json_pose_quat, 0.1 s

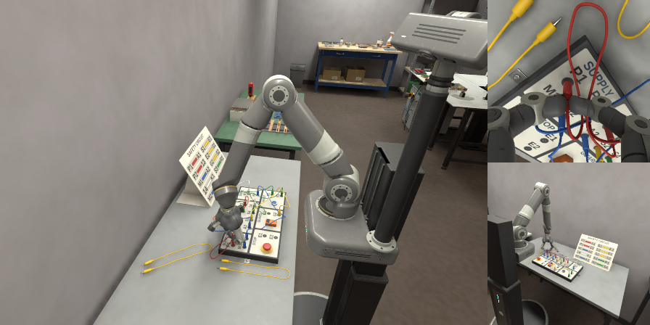R 445 -3 930, -10 -10 -99, 73 -69 0, 0, tips 0 -14 158, 30 116 164, 0 9 160, -30 116 165. Base. Camera 303 886 1844, 10 -85 -51, -99 -13 2
{"arm": {"position": [0.445, -0.003, 0.930], "rotation": [0.029, 0.916, 0.395, -0.065], "gripper": 0.000, "thumb": [0.000, -0.014, 0.158], "index": [0.030, 0.116, 0.164], "middle": [0.000, 0.009, 0.160], "ring": [-0.030, 0.116, 0.165]}, "base": [0.000, 0.000, 0.000]}

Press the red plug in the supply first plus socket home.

{"arm": {"position": [0.444, -0.003, 0.924], "thumb": [0.000, 0.000, 0.149], "index": [0.030, 0.108, 0.169], "middle": [0.000, -0.014, 0.144], "ring": [-0.030, 0.108, 0.171]}}
